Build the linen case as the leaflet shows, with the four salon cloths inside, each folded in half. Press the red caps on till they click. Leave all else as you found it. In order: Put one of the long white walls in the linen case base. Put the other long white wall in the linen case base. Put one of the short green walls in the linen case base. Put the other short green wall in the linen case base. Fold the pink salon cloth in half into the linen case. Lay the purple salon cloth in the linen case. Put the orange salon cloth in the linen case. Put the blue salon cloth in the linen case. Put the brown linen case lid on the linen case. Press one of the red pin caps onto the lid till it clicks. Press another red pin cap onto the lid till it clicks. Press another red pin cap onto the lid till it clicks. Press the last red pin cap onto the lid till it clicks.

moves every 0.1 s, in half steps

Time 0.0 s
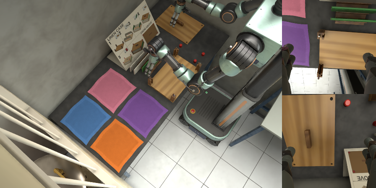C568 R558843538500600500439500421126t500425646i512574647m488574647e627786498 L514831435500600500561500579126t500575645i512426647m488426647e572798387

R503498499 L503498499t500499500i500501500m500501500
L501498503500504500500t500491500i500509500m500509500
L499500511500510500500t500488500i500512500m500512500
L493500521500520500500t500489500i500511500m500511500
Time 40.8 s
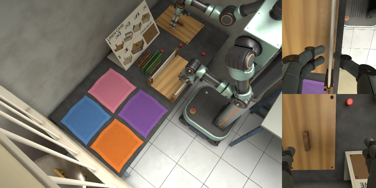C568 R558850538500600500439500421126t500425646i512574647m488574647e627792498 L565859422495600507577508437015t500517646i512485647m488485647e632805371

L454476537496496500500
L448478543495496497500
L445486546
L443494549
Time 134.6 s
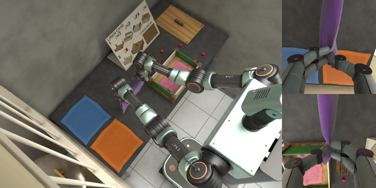C568 R492836416499600501421499561001t500492642i512510645m488510645e564768380 L463836381499600501579502439000t500506642i512494645m488492645e515765319

B556485500
B554485500
L502498496 B549486500
B543488500
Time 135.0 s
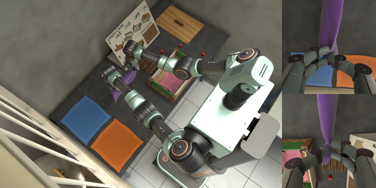C568 R479835432499600501421499561001t500492642i512510645m488510645e550768398 L451835397499600501579502439000t500506642i512494645m488492645e501765337

B535491500
B527493500
B516495500
B506497500
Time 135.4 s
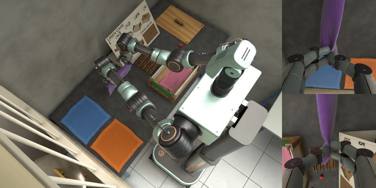C568 R470836444499600501421499561001t500492642i512510645m488510645e543769407 L442836409499600501579502439000t500506642i512494645m488492645e494766347

B501493500
B500481500
B500467499
R506500510499500502500 B501454499
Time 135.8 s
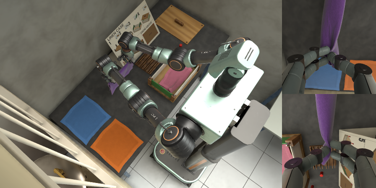C568 R473835446499600502421498561001t500492642i512510645m488510645e547768413 L444835411499600502579502439000t500506642i512494645m488492645e498766352

B502445498
B502437498
B501434498
B501431498
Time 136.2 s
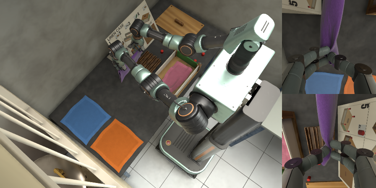C568 R490836471499600501421498562001t500492642i512510645m488510645e562769433 L461836436499600501579502438000t500506642i512494645m488492645e512765373

B501434499
B501439499
B501445499
B501455498
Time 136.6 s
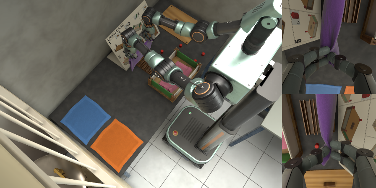C568 R504835489498600501421498562001t500492642i512510645m488510645e577769453 L476835454499600501579502438000t500506642i512494645m488492645e528765393

B501465498
B501479499
hold
hold
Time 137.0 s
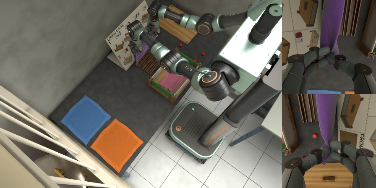C568 R513835500498600501422498562001t500492642i512510645m488510645e584768462 L484835466498600501578502438000t500506642i512494645m488492645e534765402

hold
hold
hold
hold
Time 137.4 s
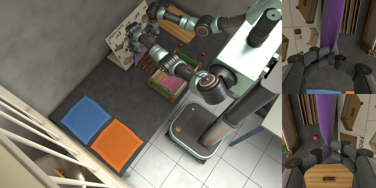C568 R511835498499600501422498562001t500492642i512510645m488510645e583769461 L482835463499600502579502438000t500506642i512494645m488492645e534765402

hold
hold
hold
hold
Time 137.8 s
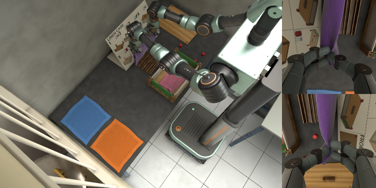C568 R512835499499600501422498562001t500492642i512510645m488510645e584769462 L483835465499600501578502438000t500506642i512494645m488492645e534765402

hold
hold
hold
R512498495497500501500 L513496493502500496500
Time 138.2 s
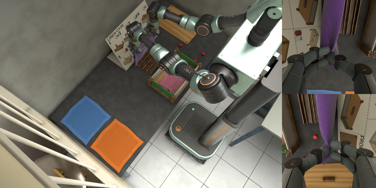C568 R512835499499600501422498562001t500492642i512510645m488510645e584769462 L483835464499600501578502438000t500506642i512494645m488492645e534765402

R522496489495500502500 L521496486506500492500
R533496484490500502500 L530496477509502487500
R539494477488500501500 L537496472511502483500
R543494477486500502500 L542496470512502481500
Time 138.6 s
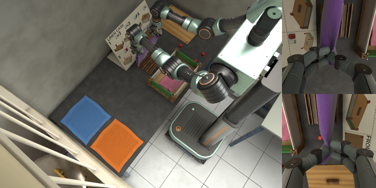C568 R516835497498600496422501562001t500492642i512510645m488510645e588775459 L487835462505600506578500438000t500506642i512494645m488492645e538773397

R542496476486500502500 L542496470513502480500
R542498476486500502500 L540496471512502481500
R542498472485500503500 L538498470511502483500
R541498469485498503500 L539498468508502484500
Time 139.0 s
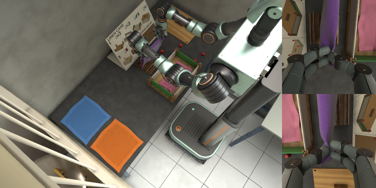C568 R525835491496599485422506562001t500492642i512510645m488510645e595781457 L497835456520597515577494436000t500506642i512494645m488492645e542781390

R541498469485498503500 L539498468508502484500
R540496471485498503500 L539498468508502484500
R540498471485498503500 L537498467507502486500
R538498470485498503500 L535498467507502486500
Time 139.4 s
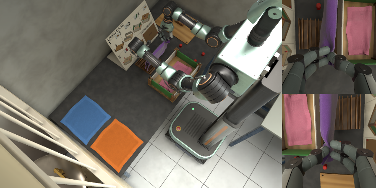C568 R533834485494596474421511560001t500492642i512510645m488510645e602787454 L505834450530593521575490435000t500506642i512494645m488493645e546786384

R538498470487500502500 L536498469507502486500
R535498471489500503500 L535498471506502489500m500516492
R533500472491500504500 L533500472505500494500
R533500476494500503500 L533500472505500494500
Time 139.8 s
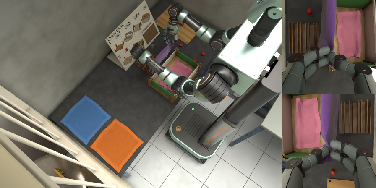C568 R540834479491594467420513559001t500492643i512510645m488510645e609791451 L512834444537590525574488433000t500506642i512494645m488493645e551791378

R533500476495500504500 L530500473505500496500
R531500475494500503500 L531500475505500496500
R531500475494500503500 L531500475505500496500
R533500476494500503500 L532500474505500494500
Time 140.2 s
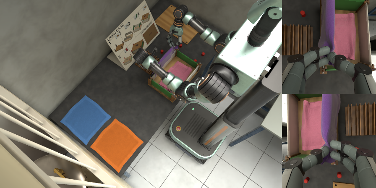C568 R546835474489592463420513558001t500492643i512510645m488510645e615794448 L518835439540588528573488433000t500506642i512494645m488493645e556794373

R532500474495500506500 L529500475505500496500
R527502478495500504500 L527502478505500496500
R523506482496500503500 L521506482
R514512489 L514514487
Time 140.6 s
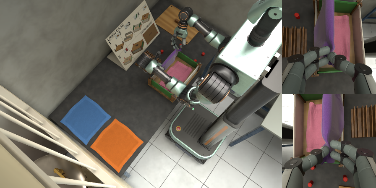C568 R552835470486591461420513558001t500492643i512510645m488510645e621796445 L523835435542585530573488433000t500506642i512494645m488493645e560796368

R508518493 L507518495
R504520497501500498500 L504520497
R504522497 L504520497
R501520498503500499500 L504520497499500502500
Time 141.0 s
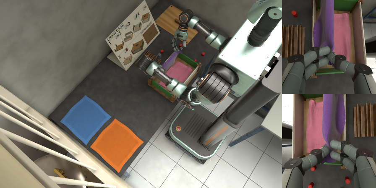C568 R553840470487591460420514558001t500492643i512510645m488510645e623797444 L524840434542585530573488433000t500506642i512494645m488493645e561796366

R500518500 L501518498
R497516501 L497518501501500503500
R495518504502500501500 L494518503
R493518505 L495518506499500502500
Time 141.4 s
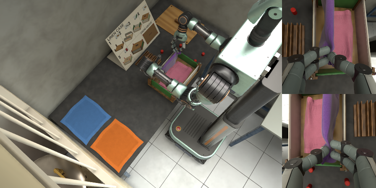C568 R552844470487591461420513558001t500492643i512510645m488510645e622797444 L523844434541586530573489433000t500506642i512494645m488493645e561796366

R493518505502500501500 L495518506498500504500
R494516503502500501500 L495516506
R495516504504500500500 L495516504501498503500
R496514503 L495512502
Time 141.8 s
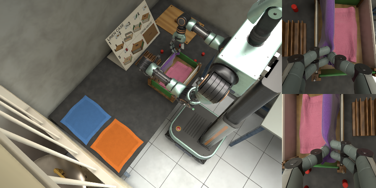C568 R550848471487592463420512558001t500492643i512510645m488510645e622796444 L522848436540587530574489433000t500506642i512494645m488493645e560796368

R497510501 L497510501499500502500
L497504501499500502500
hold
hold
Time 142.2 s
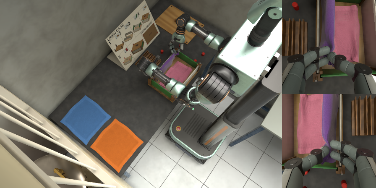C568 R550849472487592464420511558001t500492643i512510645m488510645e621796445 L521849436539587529574490433000t500506642i512494645m488493645e560796368

R503498499
hold
hold
L503498499
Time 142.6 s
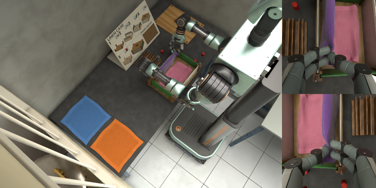C568 R550849472487592464420511558001t500492643i512510645m488510645e621796445 L521849436539587529574490433000t500506642i512494645m488493645e560796368

hold
hold
hold
hold
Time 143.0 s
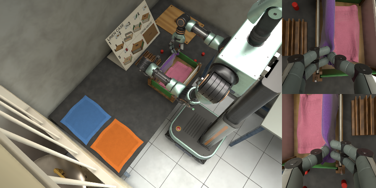C568 R550849472487592464420511558001t500492643i512510645m488510645e621796445 L521849436539587529574490433000t500506642i512494645m488493645e560796368

hold
hold
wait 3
R503502499 L501502498
R503506499 L504506497
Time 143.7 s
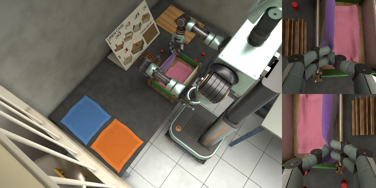C568 R550850472487592464420511558001t500492643i512510645m488510645e621796445 L521850436539587529574490433000t500506642i512494645m488493645e560796368

R505514498 L505512498
R505518498499502502500 L505518498
R505518498 L505518498
R505516498 L506516497
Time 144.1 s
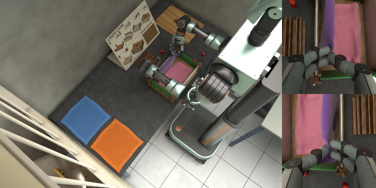C568 R551854472486592463420511559001t500492643i512510645m488510645e622796445 L522854436539587529574489433000t500506642i512494645m488493645e560796368

R510512494 L510512494
R514508489 L514508489
R516506486 L518506487
R517506484 L519506485
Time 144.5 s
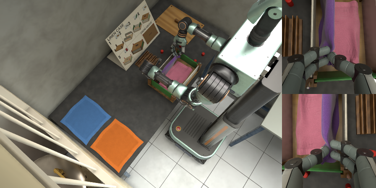C568 R553856470486592463420511559001t500492643i512510645m488510645e625797443 L525856434539587529574490433000t500506642i512494645m488493645e563797366

R519506485 L519506485
R518506487 L516504486
R516506486 L515506488499500497500
R516506486 L515508488
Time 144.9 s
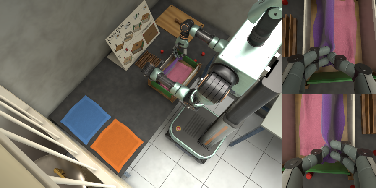C568 R557857467486592463420511559001t500492643i512510645m488510645e628798440 L528857432540587529574489433000t500506642i512494645m488493645e566797364

R516508486 L516508486
R515508488498500499500 L516508486500502500500
R516508486 L515508488
R515508488499498497500 L515508488
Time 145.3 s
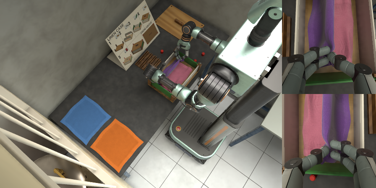C568 R559859465486592463420512559001t500492643i512510645m488510645e630798438 L531859429540587529573488433000t500506642i512494645m488493645e568798362

R515508488 L516508486498500499500
R515510488 L516508486
R516510486 L515510488
R515510488498500499500 L515510488
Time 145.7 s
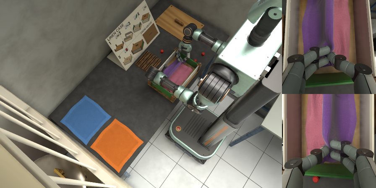C568 R562862462487592462420513558001t500492643i512510645m488510645e632798436 L534862427540587528573488433000t500506642i512494645m488493645e571798360

R515510488 L515510488499502497500
R515512488 L515510488
R515512488499498497500 L515512488
R513510489 L515512488498500499500
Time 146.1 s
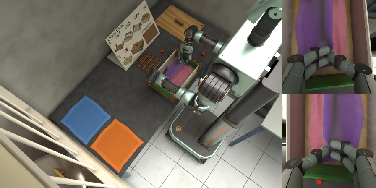C568 R565864460489592461420515558001t500492643i512510645m488510645e634799435 L537864424542587527572486432000t500506642i512494645m488493645e573798359

R513510489 L513512489498502499500
R515512488498500499500 L513512489
R515512488 L513512489498502499500
R514512489499498497500 L514512489
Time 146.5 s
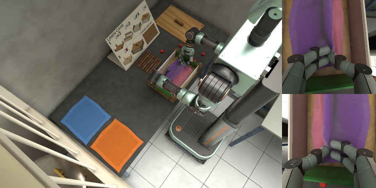C568 R568867458490591460420516557001t500492643i512510645m488510645e636799433 L539867422543587525571485432000t500506642i512494645m488493645e574798358

R513512489497498496500 L514512489497502496500
R513514489497498496500 L514514489497502496500
R512514490497498496500 L510514489497502496500
R512514490497498496500 L512514490496502498500
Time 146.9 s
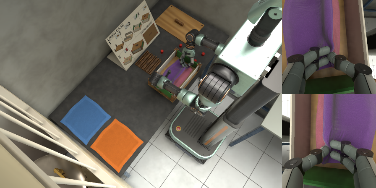C568 R570870456492591459419519556001t500492643i512510645m488510645e636799433 L542870421545586524570482431000t500506642i512494645m488493645e574798357

R512514490497498496500 L512514490496502498500
R512514490499498497500 L514514489496502498500
R512514490498498495500i500484493 L513516489497502496500
R512514490498498495500 L512514490497502496500
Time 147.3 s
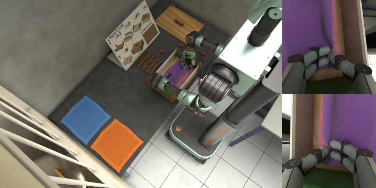C568 R573873454496590457419522554001t500492643i512510645m488510645e636799433 L544873418547586521569479431000t500506642i512494645m488493645e574798357

R509512491 L508510493496502498500t500481489
R507508495499500497500 L507508495496502498500
R505502496i500484493
L504500497
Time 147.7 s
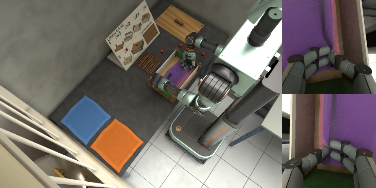C568 R574875453498590457419524554001t500492643i512510645m488510645e636799433 L545875418548585519568477430000t500506642i512494645m488493645e574798358

hold
hold
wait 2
L502500501
hold
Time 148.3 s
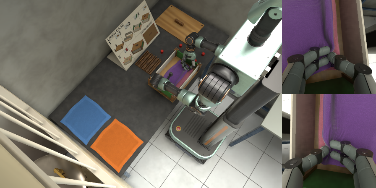C568 R574875453498590457419524554001t500492643i512510645m488510645e636799433 L545875418548585519568477430000t500506642i512494645m488493645e574798358

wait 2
Rt500516491i500486494m500486494 Lt500484491i500513493m500514493
Rt500504497i500496498m500496498 Lt500497497i500502498m500503498
Rt500490502i500508501m500508501 Lt500512502i500489501m500490501
Rt500485503i500512502m500512502 Lt500517503i500484502m500486502
Rt500484503i500514502m500514502 Lt500519503i500483502m500484502
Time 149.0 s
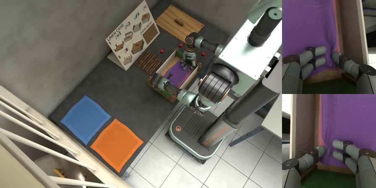C568 R574875453498590457419524554012t500485644i512515645m488515646e636799433 L545875418548585519568477430010t500514644i512486645m488486646e574798358

Rt500491501i500508501m500508501 Lt500510502i500491501m500490501
Rt500497500
Lt500499500
Rt500501500 Lt500499500i500501500
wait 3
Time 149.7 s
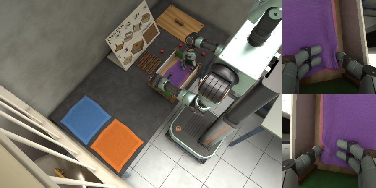C568 R574875453498590457419524554028t500477645i512522646m488522646e636799433 L546875418548585519568477430028t500523646i512478646m488478646e574798358

R502494501 L501494498m500499501
R500488500m500502500 L501488498
R500480500502500501500m500501500 L500480500501500503500
R500474500501500503500 L500474500
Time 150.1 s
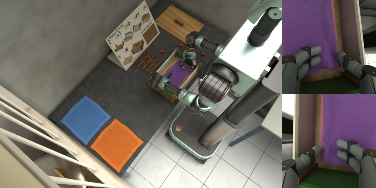C568 R573873453498590457419524554028t500477645i512522646m488523647e636799432 L545873418548586519568477430029t500523646i512478646m488477647e575798358

R497468501503502504500m500499500 L496468503503498504500m500501499
R493464505503502506500 L493464505505496503500
R489460508504504509500 L488458510509494505500
R487458511504504509500 L486458511508494506500
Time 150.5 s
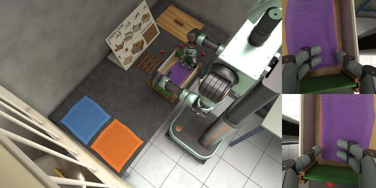C568 R572865455492591460419518556028t500477645i512522646m488522646e638799430 L543865420544586524571483432028t500523646i512478646m488478646e577798356

R486456513504504509500 L486456511508496506500
R484456514504504509500 L485456512508496506500
R480462517503502506500 L480462517507496504500
R474468520503502504500 L475468523
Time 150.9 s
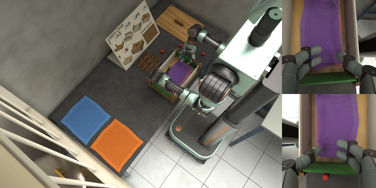C568 R568857458487592462420513558028t500477645i512522646m488522646e638799430 L540858422541587529573488433028t500523646i512478646m488478646e578798356

R470472523503502504500 L470472523501498503500
R470472523 L470472523501498503500
R477476518502500501500 L477478518
R485482512502500501500 L485482512502500501500
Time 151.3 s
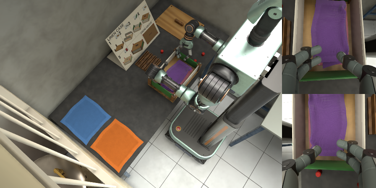C568 R562852463485592464420511559028t500477645i512522646m488522646e633798434 L533852427539587530574490434028t500523646i512478646m488478646e573798360

R493490505 L495490506502500501500
hold
L503498499
hold
L501500498
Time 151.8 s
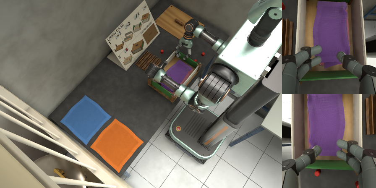C568 R561851463485592464420510559028t500477645i512522646m488522646e632798435 L533851428539587531574490434028t500523646i512478646m488478646e572798361

L504506497
L507516495
L511526492498502499500
L512536490496502498500
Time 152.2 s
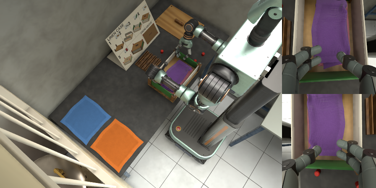C568 R561851463485592464420510559028t500477645i512522646m488522646e632798435 L534855427539587530574490433028t500523646i512478646m488478646e573798360

L513540489496502498500
L514540489496502498500
L514538489496502498500
L514538491
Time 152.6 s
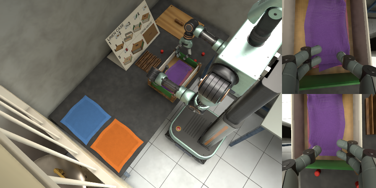C568 R561851463485592464420510559028t500477645i512522646m488522646e632798435 L536863425541587527572487432028t500523646i512478646m488478646e573798360

L512538490498502499500
L512536490496502498500
L507526495
L504520497
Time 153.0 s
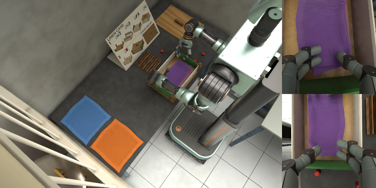C568 R561851463485592464420510559028t500477645i512522646m488522646e632798435 L538870424543587525572484432028t500523646i512478646m488478646e572798360

L501516498
L501516498
L500514500
L500510500
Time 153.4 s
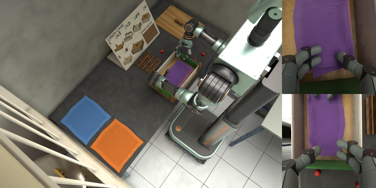C568 R561851463485592464420510559028t500477645i512522646m488522646e632798435 L538874424543587525572484432028t500523646i512478646m488478646e571798360

L501508498
L501506498
L501506498
L501504498m500500501
